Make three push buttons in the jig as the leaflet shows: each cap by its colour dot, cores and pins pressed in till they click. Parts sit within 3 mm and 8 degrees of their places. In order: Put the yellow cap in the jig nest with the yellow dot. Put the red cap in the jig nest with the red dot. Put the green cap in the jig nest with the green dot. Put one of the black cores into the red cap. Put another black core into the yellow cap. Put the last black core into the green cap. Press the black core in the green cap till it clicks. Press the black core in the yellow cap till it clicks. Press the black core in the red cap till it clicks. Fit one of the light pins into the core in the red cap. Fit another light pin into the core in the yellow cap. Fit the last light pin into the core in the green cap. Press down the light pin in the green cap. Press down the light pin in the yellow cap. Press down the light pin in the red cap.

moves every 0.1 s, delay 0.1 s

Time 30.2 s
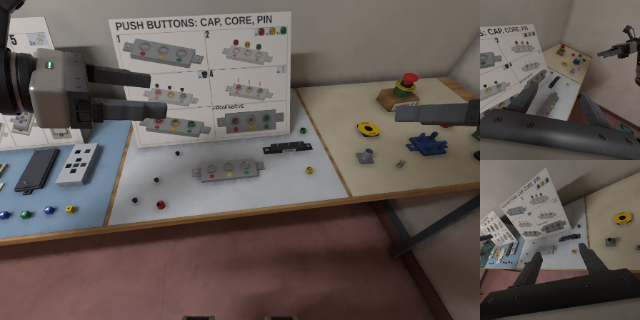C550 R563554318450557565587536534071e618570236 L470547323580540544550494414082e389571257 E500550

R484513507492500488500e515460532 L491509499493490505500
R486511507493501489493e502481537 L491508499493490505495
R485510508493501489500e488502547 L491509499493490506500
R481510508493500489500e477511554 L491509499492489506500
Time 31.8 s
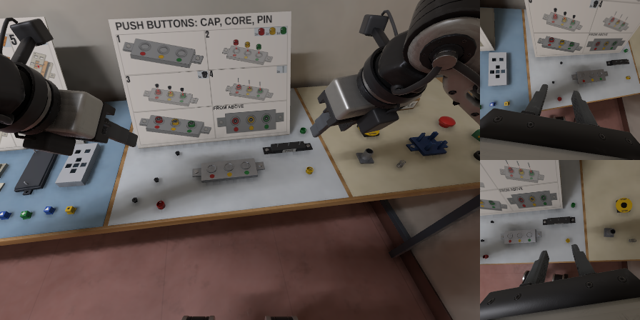C550 R541568327488591540596500528045e606554284 L449566318510588547599496485047e385554271 E500550

L494505497495493503500e498489505
Le499495502
L499501500499500501497
L500500500500500501497
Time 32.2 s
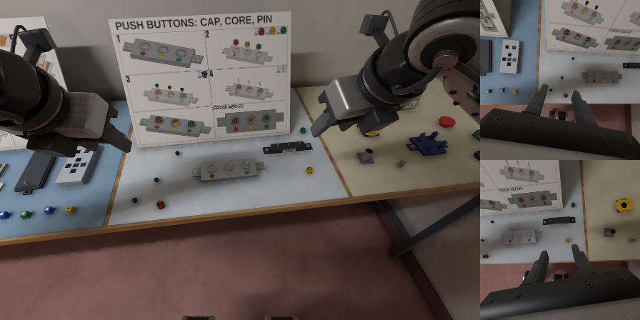C550 R541568327488591540596500528045e606554284 L447568317503591542600500494047e385551272 E500550

hold
hold
L500500500
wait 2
R501515503500500500497e508498493 L504515498500503500497e494497492
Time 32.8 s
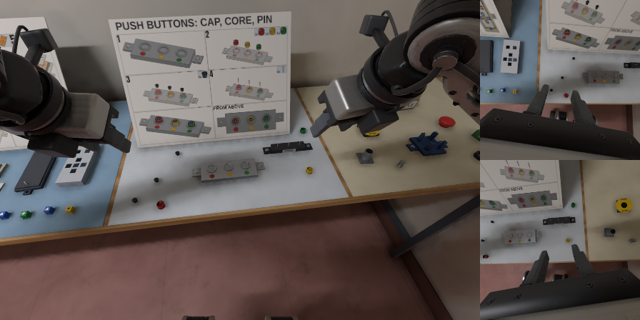C550 R541568327488591540596500528045e606554284 L447568317502591542600501494044e385551272 E500550

R503531506500501500493e511501487 L508531495499505500494e492500488
R504543508 L511542492498507500500
R504548509500501500496 L513548492498508500496
R505551509500501500500 L514551491499509500500
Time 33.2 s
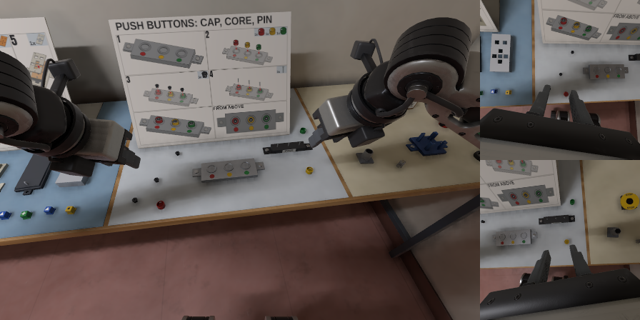C550 R542579330489591540596500527038e609556280 L450579315505591541599501488038e383552268 E500550

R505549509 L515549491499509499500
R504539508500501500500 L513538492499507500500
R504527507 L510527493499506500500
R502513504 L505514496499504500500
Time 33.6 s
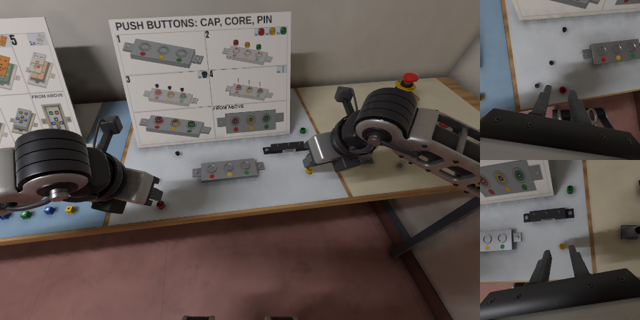C550 R544601334489591540597500526034e610563273 L456600311510592538597500475034e385561263 E500550

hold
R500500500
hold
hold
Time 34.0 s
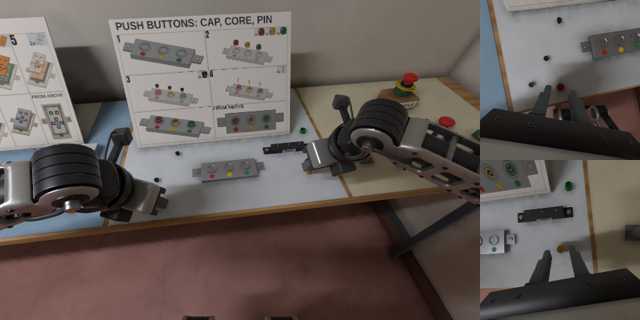C550 R544603334489591540597500526034e610564273 L457603311511592537596500472034e385561263 E500550

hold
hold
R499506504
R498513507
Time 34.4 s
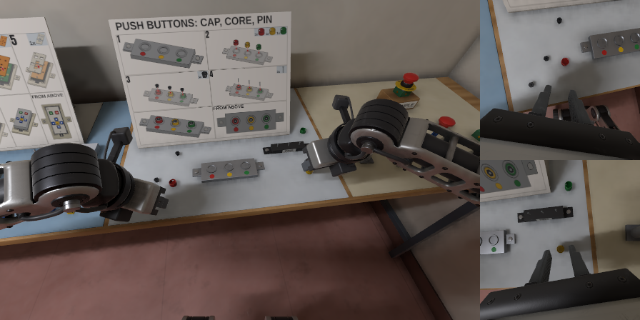C550 R544603334489591540597500526034e610564273 L457603311511592537596500472034e385561263 E500550

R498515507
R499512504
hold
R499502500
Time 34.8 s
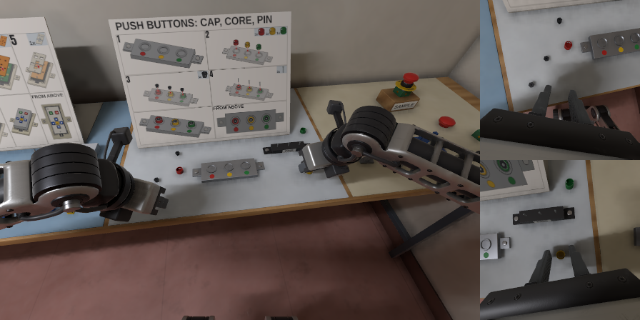C550 R544608337489591540597500526034e608566273 L457603311511592537596500472034e385561263 E500550

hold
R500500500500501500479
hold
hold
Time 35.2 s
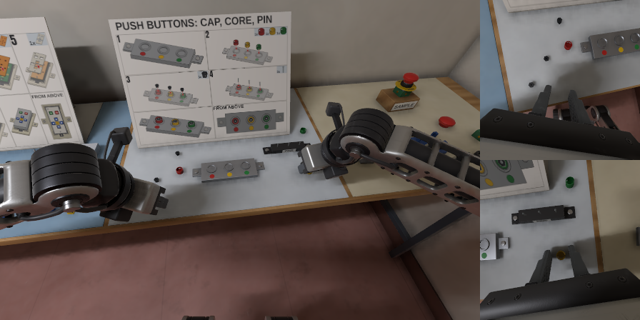C550 R544609337490591540597500525016e608566273 L457603311511592537596500472034e385561263 E500550

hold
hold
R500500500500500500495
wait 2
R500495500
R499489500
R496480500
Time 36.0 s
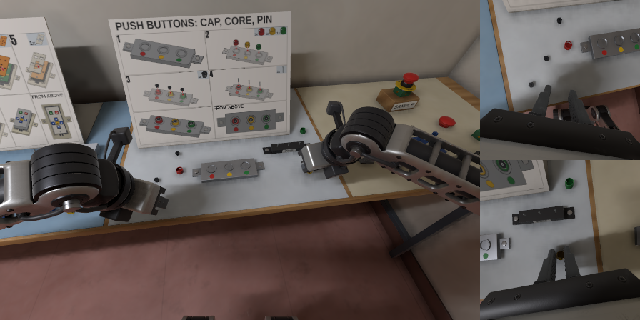C550 R544607337490591541597500525016e608566273 L457603311511592537596500472034e385561263 E500550

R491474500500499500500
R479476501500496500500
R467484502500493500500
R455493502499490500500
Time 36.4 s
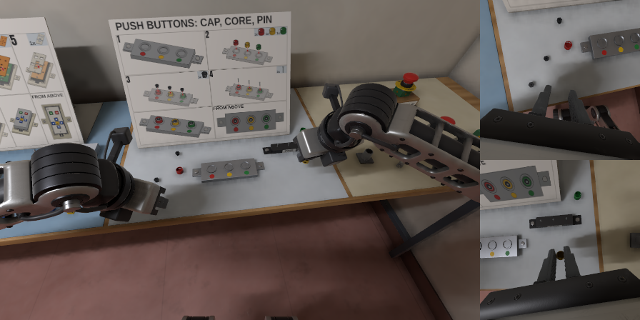C550 R535597337487591540595500530016e603564281 L457603311511592537596500472034e385561263 E500550

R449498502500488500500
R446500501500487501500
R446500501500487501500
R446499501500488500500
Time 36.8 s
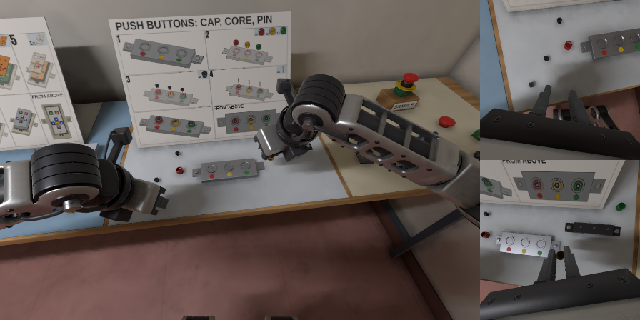C550 R515597338481591537589501545016e591566289 L457603311511592537596500472034e385561263 E500550

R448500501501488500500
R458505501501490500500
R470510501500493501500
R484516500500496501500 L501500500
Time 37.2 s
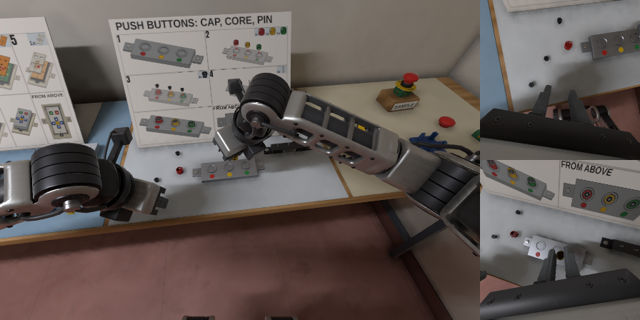C550 R494599338475591533580500560016e573567296 L457603311511592537596500472034e385561263 E500550

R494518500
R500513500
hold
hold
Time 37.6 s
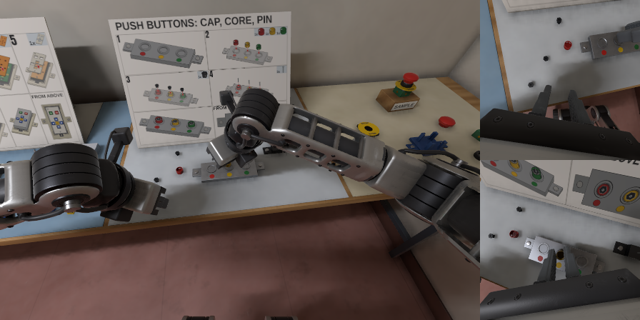C550 R493604339474591533580500561016e573569295 L457603311511592537596500472034e385561263 E500550

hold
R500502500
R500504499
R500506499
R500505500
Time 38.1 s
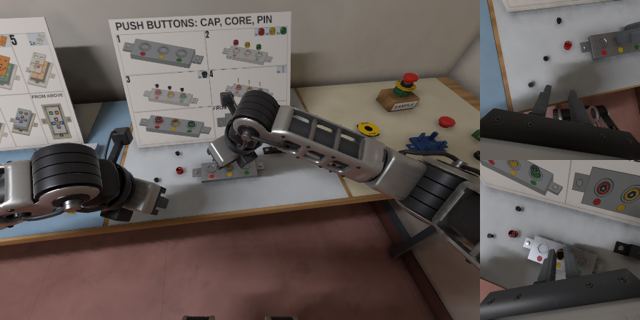C550 R493605338474591533580500561016e573569295 L457603311511592537596500472034e385561263 E500550

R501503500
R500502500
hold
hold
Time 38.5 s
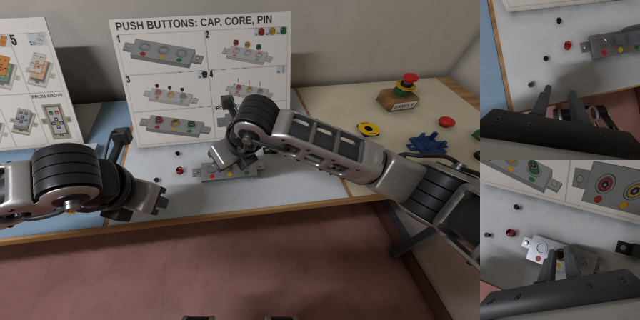C550 R493606338474591533580500560016e573570294 L457603311511592537596500472034e385561263 E500550

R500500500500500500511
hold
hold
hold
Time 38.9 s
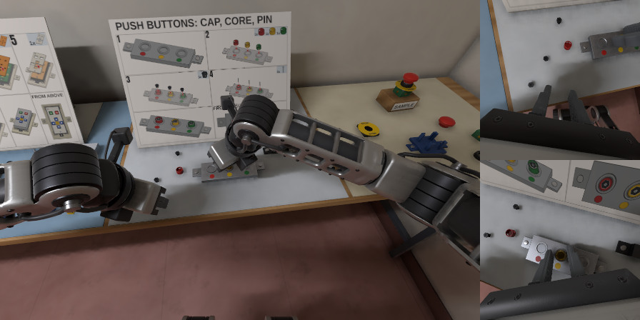C550 R493606338474591533580500560027e573570294 L457603311511592537596500472034e385561263 E500550

R500499500 L500498501
R500493500 L501489505
R501486501 L503481512
R506479504 L506485524501502500500
R512477507500501500500 L508493535502505499500
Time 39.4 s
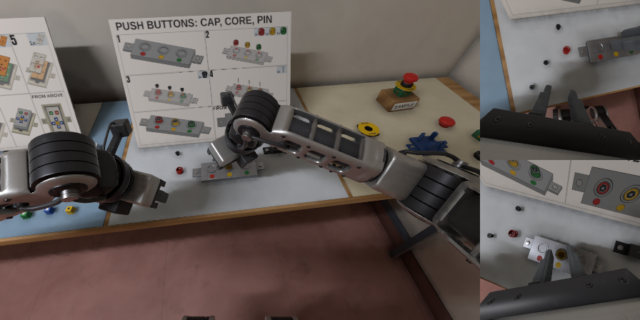C550 R493602339474591533580500561027e574568296 L458597314511592537596500472034e387561268 E500550

R524483515500505500500 L510503542502506499500
R536493522500509500503 L510509542502506499500
R544498526501511501500 L508513532502504500500
R545499527502511501500 L505514520501502500500
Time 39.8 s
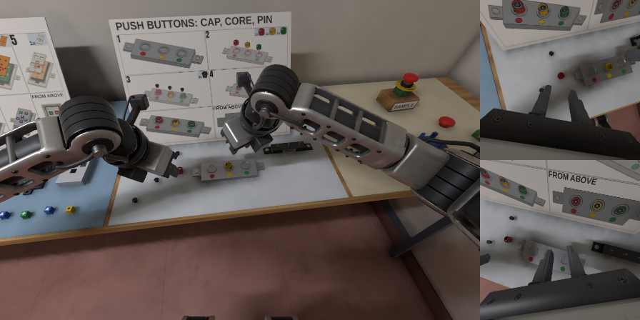C550 R503596344477591535584500555030e579565296 L462599329515591538594500465034e392563274 E500550

R546500527501511500500 L502510509501501500500
R547501528501511500503
R547500528502511501500 L500500500
R546501527502511500500
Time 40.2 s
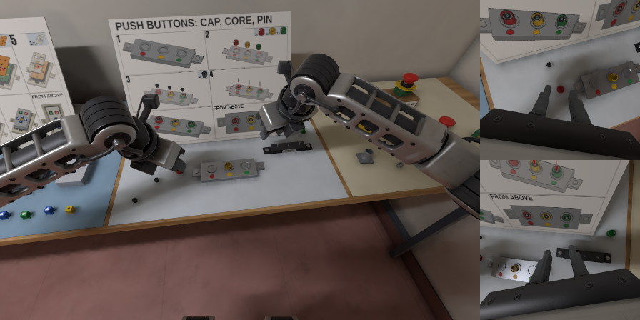C550 R525596358483590541592500539033e591562291 L463603335515591539593500463034e394564275 E500550

R544504527501511500500
R541509525501510500500
R532513519501508500500
R520515512501505500500
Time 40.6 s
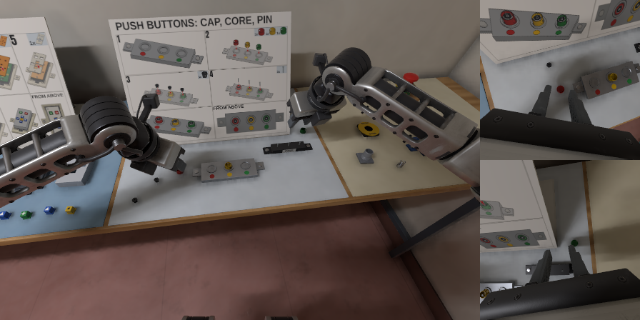C550 R542598368488589544597500526033e595561290 L463602335515591539593500463034e394564275 E500550

R509510505
hold
R500500500
hold
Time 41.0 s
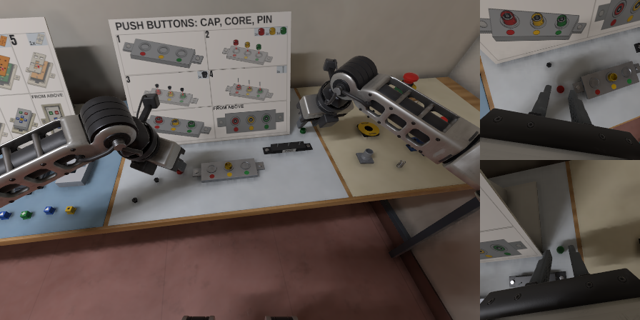C550 R547602371490589545598500521033e596562288 L463602335515591539593500463034e394564275 E500550

L500502501
L502507503
L505513506
L504515505
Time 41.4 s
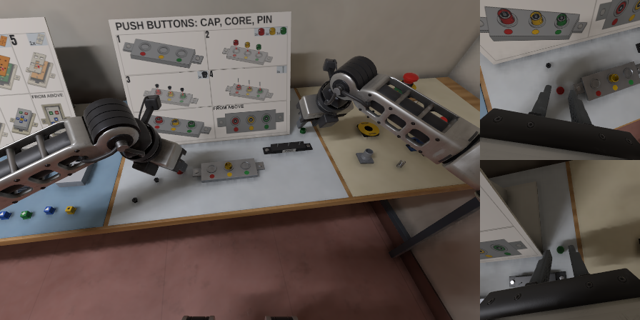C550 R547602371490589545598500521033e596562288 L464605336515591539593500463034e395566276 E500550

L502512503
L501506502
L500502501
hold
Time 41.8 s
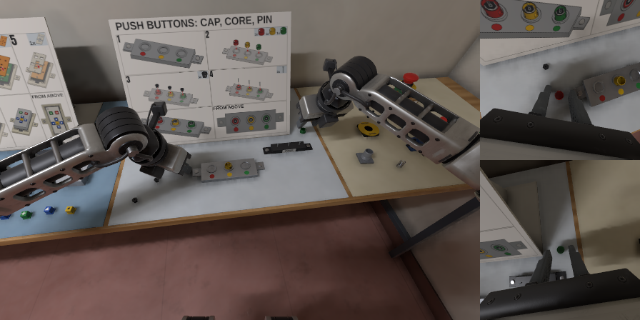C550 R547602371490589545598500521033e596562288 L464608337515591539593500463034e396567276 E500550

L499500500500500500479
hold
L500500500
hold
L500500500500500500496
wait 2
L500495500
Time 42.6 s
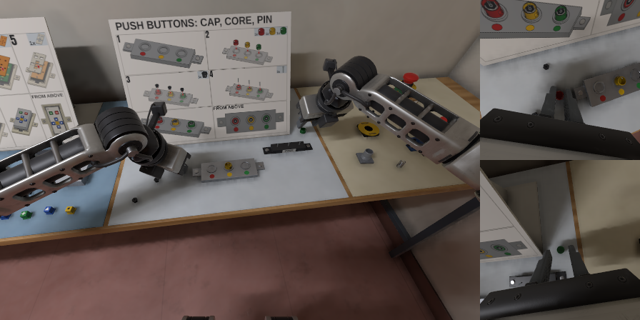C550 R547602371490589545598500521033e596562288 L464609337515591539593500463016e396567276 E500550

L501488500
L505478500
L512471500
L526476501
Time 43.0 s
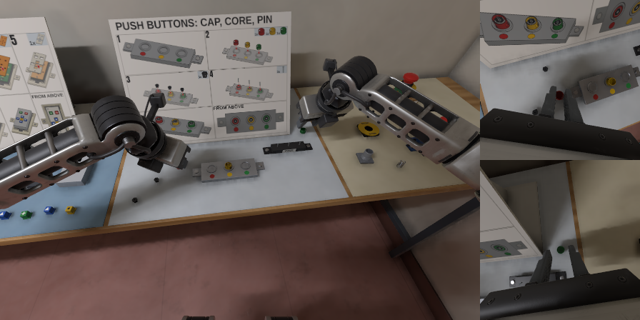C550 R547602371490589545598500521033e596562289 L466602337516591539593500463016e397565277 E500550

L539487501500501500500e528501526
L541499501
L534508501500501500500
L520516501
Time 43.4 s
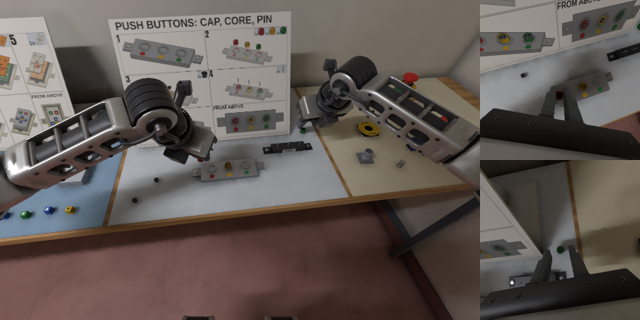C550 R547602371490589545598500521033e596562289 L482598337516591539592500462016e410566288 E500550

L507519501
L500514500
hold
hold
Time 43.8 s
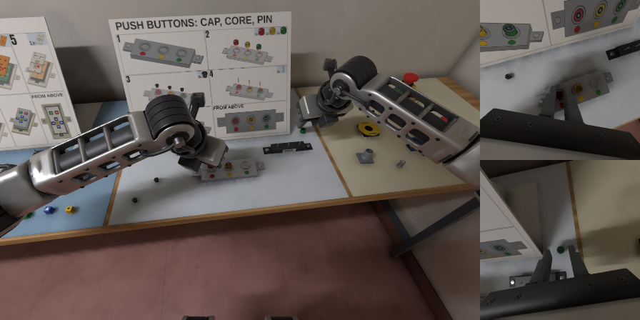C550 R547602371490589545598500521033e596562289 L484604338516591539592500461016e411569287 E500550

hold
L501502500
L501504499
L501505499
L500505500
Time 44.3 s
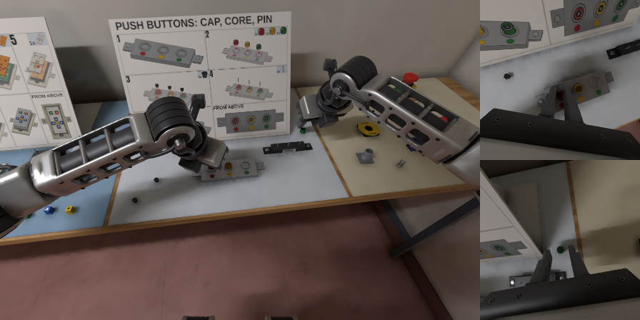C550 R547602371490589545598500521033e596562288 L484605337516591539592500461016e411569287 E500550

hold
hold
hold
L500500500500500500511
